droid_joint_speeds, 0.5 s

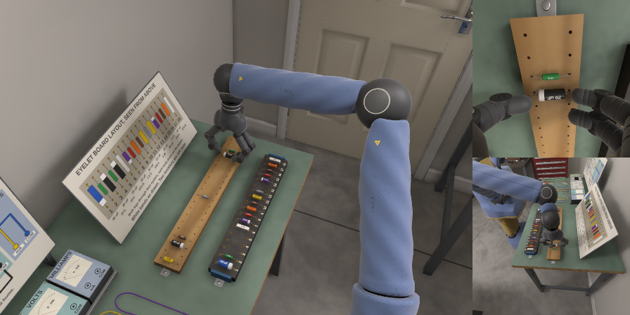R joints -19 135 -2 86 -62 55 -70, 665 -706 886, -2 21 -98, -100 8 3, 48, tips 0 -36 159, 15 35 160, -15 34 160. Torso joints 355. Base. Camera 232 147 1945, 28 -60 -75, -91 -42 0

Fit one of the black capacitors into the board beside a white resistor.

[-0.01, -0.01, 0.00, 0.01, 0.01, -0.02, 0.01, 0.68, 0.000, 0.000, 0.000, 0.000, 0.000, 0.000, 0.000, 0.000, 0.000, 0.000, 0.000, 0.000, 0.000]
